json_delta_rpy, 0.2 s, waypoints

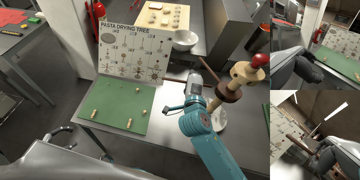R 510 -103 206, 70 -3 -71, 71 -5 70, 0, tips 18 35 106, 20 56 108, 7 45 63. L 202 324 61, 60 -62 -50, -71 -70 1, 54, tips 15 -12 124, 21 -81 125, 4 -81 125. Base. Camera 113 20 635, 56 16 -81, 27 -96 0

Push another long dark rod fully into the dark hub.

{"right": {"position": {"x": 0.2, "y": 1.0, "z": 0.2}, "thumb": {"thumb_x": 0.7, "thumb_y": 6.4, "thumb_z": -2.4}, "index": {"index_x": 0.8, "index_y": -7.9, "index_z": -5.0}, "middle": {"middle_x": 0.0, "middle_y": 0.0, "middle_z": -0.1}}, "left": {"position": {"x": 0.0, "y": -0.1, "z": 0.2}, "thumb": {"thumb_x": 0.3, "thumb_y": -0.3, "thumb_z": 0.0}, "middle": {"middle_x": 0.1, "middle_y": -0.3, "middle_z": 0.0}}, "base": {"forward": -0.1, "left": 0.1, "turn_left": 0.0}}
